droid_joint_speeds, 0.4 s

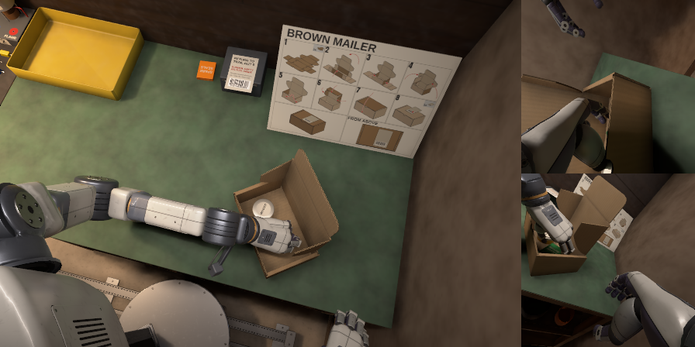R joints 15 46 -33 124 38 -58 14, 478 -149 1002, 14 10 -98, 81 57 17, 60, tips 15 9 124, 21 84 125, 4 84 125, -13 85 122, -28 87 109. L joints 6 23 -35 116 7 -65 -15, 476 105 916, 32 27 -91, -64 77 0, 60, tips 15 -10 124, 24 -86 126, 6 -84 126, -10 -41 66, -22 -39 59. Torso joints 842. Base. Camera 357 -27 1871, 15 29 -94, 90 -43 1

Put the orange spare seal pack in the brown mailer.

[0.00, 0.00, 0.00, 0.00, -0.01, 0.00, 0.00, 0.37, 0.000, 0.000, 0.000, 0.000, 0.000, 0.000, 0.000, 0.000, 0.000, 0.000, 0.000, 0.000, 0.000, 0.000, 0.000, 0.06, -0.01, 0.11, 0.47, 0.06, -0.54, 0.03, 0.39, 0.000, 0.000, 0.000, -0.002, 0.003, 0.000, 0.000, 0.000, 0.000, 0.000, 0.000, 0.000, 0.000, 0.000, 0.000, 0.002, 0.000, 0.000, 0.000]
